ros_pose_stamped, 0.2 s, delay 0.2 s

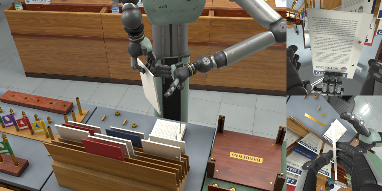R 467 -160 432, -6 15 -99, -40 90 16, 1, tips 0 -9 143, 23 10 146, 0 10 146, -23 9 146. L 448 -118 344, 35 -93 -10, 93 36 -1, 126, tips 0 93 134, 23 -91 136, 0 -91 136, -23 -91 136. Base. Camera 1560 -166 1165, -78 -1 -62, 4 100 -6
right_pose: {position: {x: 0.4669, y: -0.1598, z: 0.4316}, orientation: {x: 0.209, y: -0.975, z: -0.080, w: 0.015}}
right_gripper: {position: 0.0008}
right_thumb: {thumb_x: 0.0000, thumb_y: -0.0087, thumb_z: 0.1434}
right_index: {index_x: 0.0230, index_y: 0.0103, index_z: 0.1458}
right_middle: {middle_x: 0.0000, middle_y: 0.0099, middle_z: 0.1458}
right_ring: {ring_x: -0.0230, ring_y: 0.0090, ring_z: 0.1463}
left_pose: {position: {x: 0.4477, y: -0.1183, z: 0.3438}, orientation: {x: 0.418, y: 0.611, z: -0.384, w: 0.552}}
left_gripper: {position: 0.1261}
left_thumb: {thumb_x: 0.0000, thumb_y: 0.0929, thumb_z: 0.1338}
left_index: {index_x: 0.0230, index_y: -0.0908, index_z: 0.1358}
left_middle: {middle_x: 0.0000, middle_y: -0.0907, middle_z: 0.1357}
left_ring: {ring_x: -0.0230, ring_y: -0.0906, ring_z: 0.1357}
base: {forward: 0.0000, left: 0.0000, turn_left: 0.000}

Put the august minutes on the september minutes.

right_pose: {position: {x: 0.4669, y: -0.1596, z: 0.4321}, orientation: {x: 0.209, y: -0.975, z: -0.080, w: 0.014}}
right_gripper: {position: 0.0000}
right_thumb: {thumb_x: 0.0000, thumb_y: 0.0030, thumb_z: 0.1382}
right_index: {index_x: 0.0230, index_y: 0.0005, index_z: 0.1411}
right_middle: {middle_x: 0.0000, middle_y: 0.0017, middle_z: 0.1423}
right_ring: {ring_x: -0.0230, ring_y: -0.0023, ring_z: 0.1408}
left_pose: {position: {x: 0.4536, y: -0.1303, z: 0.3418}, orientation: {x: 0.421, y: 0.613, z: -0.381, w: 0.549}}
left_thumb: {thumb_x: 0.0000, thumb_y: 0.0929, thumb_z: 0.1332}
left_index: {index_x: 0.0230, index_y: -0.0900, index_z: 0.1364}
left_middle: {middle_x: 0.0000, middle_y: -0.0908, middle_z: 0.1356}
left_ring: {ring_x: -0.0230, ring_y: -0.0898, ring_z: 0.1363}
base: {forward: -0.0001, left: 0.0001, turn_left: 0.000}
